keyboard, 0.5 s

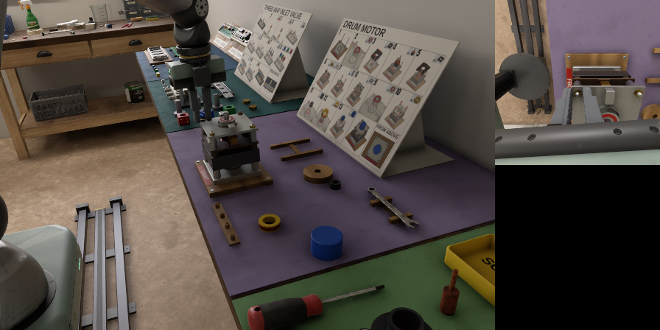R -120 306 838, 0 100 0, 92 0 39, 15. Camera 442, -3 46 89, 100 7 0

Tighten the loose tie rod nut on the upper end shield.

> d22 r19 s71 q32
